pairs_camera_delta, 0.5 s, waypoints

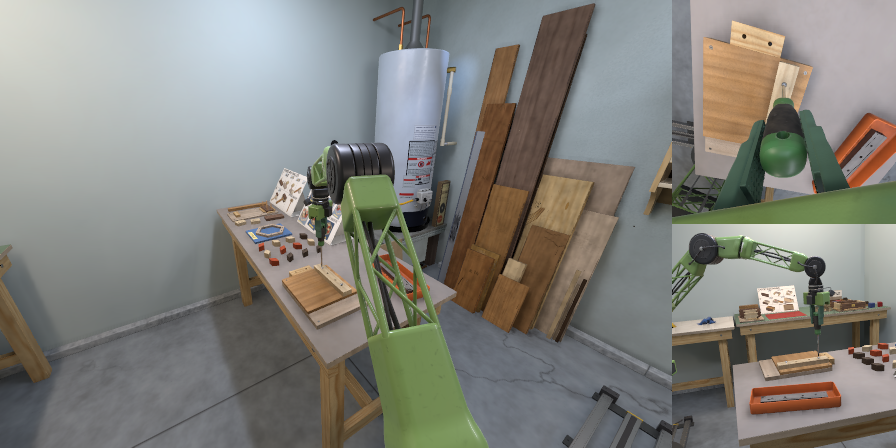R -60 47 1099, 0 93 38, 46 -34 82, 33. Base. Camera 670, 0 -92 -38

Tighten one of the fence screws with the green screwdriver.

position x=+0 y=-1 z=+0 rotation rx=+0.0 ry=-41.9 rz=-17.3 grip=-9 | base forward=+0 left=+0 turn_left=+0.0
